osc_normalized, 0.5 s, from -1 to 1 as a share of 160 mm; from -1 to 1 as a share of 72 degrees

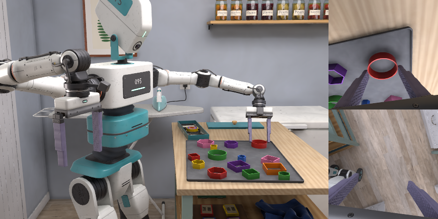R 308 -522 1096, 0 0 -100, 0 -100 0, 128. L 544 483 902, 17 -42 -89, 92 39 0, 76. Base. Camera 975 -1213 1418, -49 85 -21, 87 50 -1

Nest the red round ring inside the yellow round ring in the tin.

[0.000, 0.000, 0.000, 0.000, 0.000, 0.000, -1.00, -0.490, 0.118, 0.317, -0.001, 0.001, -0.066, -0.10, 0.000, 0.000, 0.000]
